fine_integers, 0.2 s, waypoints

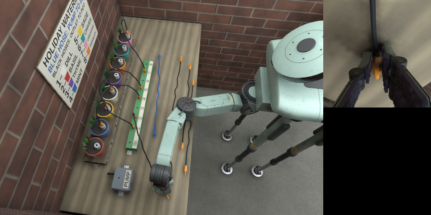R 611 488 22, -8 10 -99, -79 -61 0, 14. Base. Camera 601 621 1131, 6 -45 -89, -99 -13 0
61118,48844,2250,-27644,13628,1745,1359,0,0,0

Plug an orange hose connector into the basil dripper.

61178,48764,5052,-28398,12576,1187,0,2,-24,0
